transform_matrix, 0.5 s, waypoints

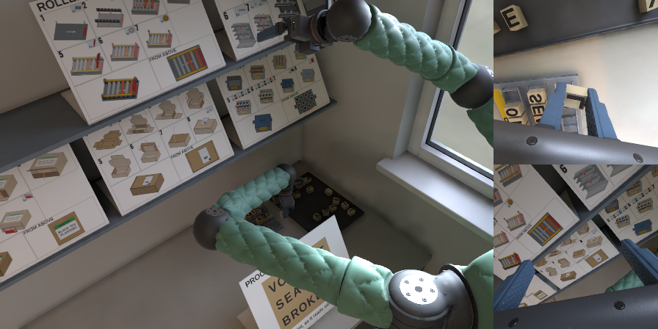R 589 441 945, 69 52 -51, 29 -84 -46, 110. L 798 385 91, 0 -1 -100, -100 -9 0, 25. Base. Camera -372 643 1442, 74 -8 -67, -15 -99 -5
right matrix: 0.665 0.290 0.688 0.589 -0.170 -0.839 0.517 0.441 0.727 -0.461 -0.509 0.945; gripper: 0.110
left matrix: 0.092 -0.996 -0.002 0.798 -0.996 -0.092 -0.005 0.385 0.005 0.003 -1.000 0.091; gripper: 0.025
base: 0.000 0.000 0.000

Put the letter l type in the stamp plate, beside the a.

right matrix: 0.665 0.289 0.688 0.589 -0.170 -0.839 0.517 0.441 0.727 -0.461 -0.509 0.945
left matrix: 0.393 -0.920 -0.001 0.820 -0.920 -0.393 -0.001 0.494 0.001 0.001 -1.000 0.075; gripper: 0.000
base: 0.000 0.000 0.001
